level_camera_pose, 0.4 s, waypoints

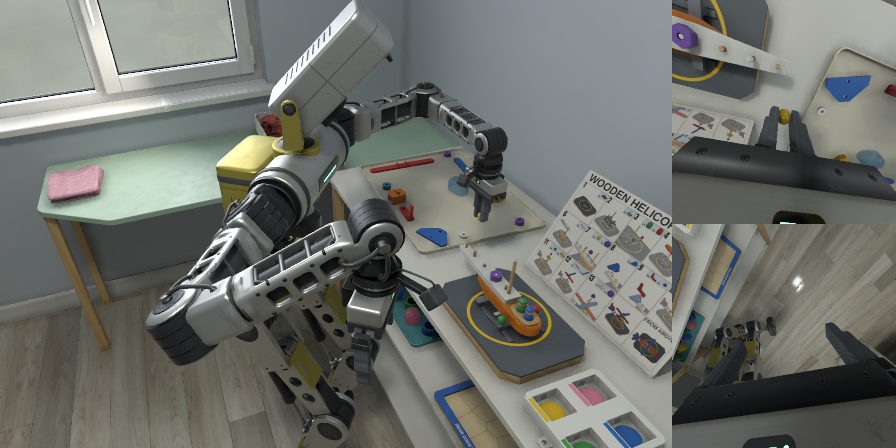R 34 577 524, 0 100 0, -34 0 -94, 110. L 346 751 1114, 1 100 0, -38 0 92, 16. Base. Camera 917, -2 57 82, 100 4 0
R508644381500600500466500406110 L586688529501600500462500592016 B500500500

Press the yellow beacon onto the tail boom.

L584691505501600501464500593000
